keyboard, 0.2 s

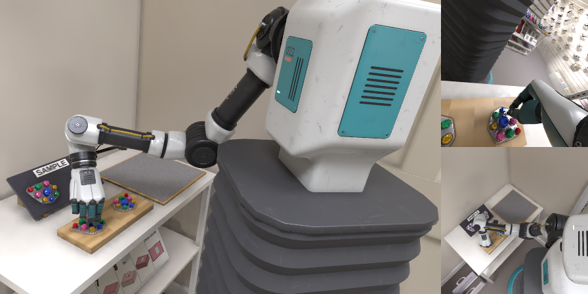R -251 533 683, 0 100 -1, 49 0 -87, 0, tips 14 42 125, 16 52 126, 6 44 65, -10 42 58, -21 41 53. Base. Camera 591, 6 38 92, 99 -15 0

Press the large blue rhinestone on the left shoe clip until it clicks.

> d5 f3 w5 thumb 0 -1 0 ring 0 -1 1
